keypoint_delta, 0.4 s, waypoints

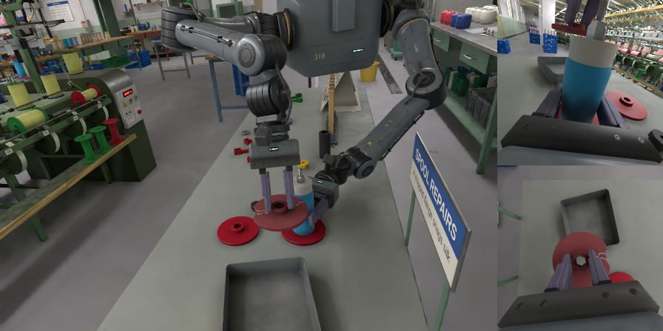R 17 363 514, -1 92 -40, -100 0 2, 32. L 70 482 628, -62 10 -78, -78 0 62, 61. Base. Camera 544, -6 47 88, 99 12 0

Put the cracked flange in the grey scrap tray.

R453589395460500499525500500 L500500500508500494493500506 B500500500
